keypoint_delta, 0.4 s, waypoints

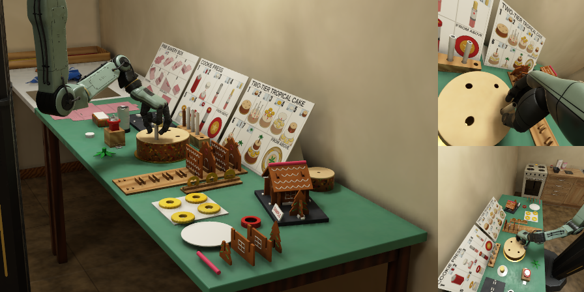R -228 739 2409, 2 100 -2, 96 -3 -26, 28, tips 20 33 148, 31 80 150, 8 80 150, -13 48 78. Base. Camera 855, 0 32 95, 100 0 0

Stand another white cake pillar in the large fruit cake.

R505457506496501501504501499t500500500i500500500m500501500r500500502
